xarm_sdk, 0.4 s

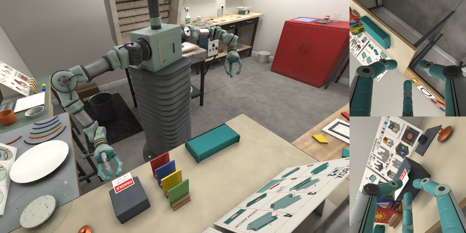R 334 -660 939, 93 -33 -18, -17 8 -98, 24, tips 0 -20 146, 17 10 147, -17 10 146. L 423 258 1048, 43 -61 -67, -38 55 -74, 47, tips 0 32 146, 28 -16 146, -27 -16 146. Base. Camera 822 -765 1549, -53 57 -63, 77 64 -7
right.set_servo_cartesian([334.1, -660.0, 939.5, -100.4, 0.8, -110.0])
right.set_gripper_position(142)
right.move_thumb(0.0, -19.9, 146.5)
right.move_index(17.4, 10.2, 146.6)
right.move_middle(-16.8, 10.0, 146.5)
left.set_servo_cartesian([423.1, 258.0, 1048.3, -131.9, 0.0, -145.2])
left.set_gripper_position(282)
left.move_thumb(0.0, 31.8, 146.3)
left.move_index(27.5, -15.5, 146.3)
left.move_middle(-27.1, -15.6, 146.3)
base.move(0.0, 0.0, 0.0)

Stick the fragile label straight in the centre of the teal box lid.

right.set_servo_cartesian([331.7, -661.5, 930.4, -99.8, 0.1, -109.1])
right.set_gripper_position(144)
right.move_thumb(0.0, -19.9, 146.4)
right.move_index(17.6, 10.4, 146.7)
right.move_middle(-17.0, 10.2, 146.6)
left.set_servo_cartesian([422.5, 258.3, 1048.4, -131.8, 0.0, -145.2])
left.set_gripper_position(281)
left.move_index(27.6, -15.6, 146.2)
left.move_middle(-26.5, -16.5, 146.7)
